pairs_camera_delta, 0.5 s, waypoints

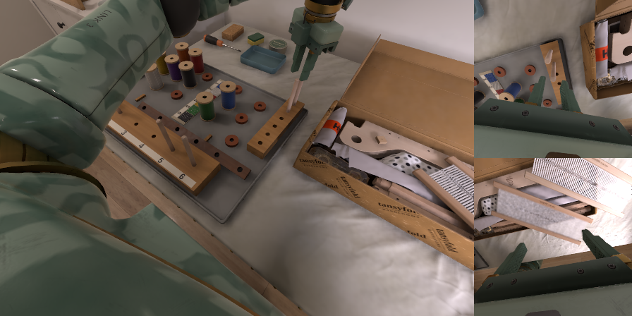R 583 79 116, 0 54 84, 81 50 -32, 110. L 163 -225 486, -3 53 85, 41 78 -48, 30. Base. Head 36 57. Camera 464, 0 -54 -84

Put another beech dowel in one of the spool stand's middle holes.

R: position x=+0 y=+0 z=+0 | L: position x=+1 y=+29 z=+45 rotation rx=-0.1 ry=+0.4 rz=-0.2 | base forward=+0 left=+0 turn_left=+0.0
